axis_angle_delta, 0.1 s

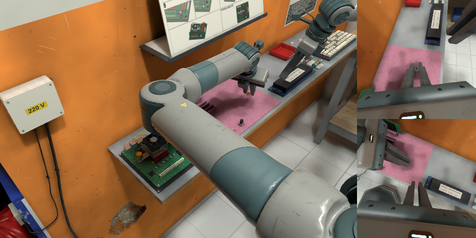R 500 -359 980, 33 9 -94, 26 -97 0, 12. L 581 -282 907, 18 -53 -83, -95 -32 0, 16. Base. Camera 122 486 1533, 56 -50 -66, -68 -73 -2

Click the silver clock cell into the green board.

right position: 0.0 0.0 0.0
left position: -0.7 4.9 1.1; rotation: 0.01 0.01 1.00 10.6; gripper: 0.0
base: 0.0 0.0 0.0
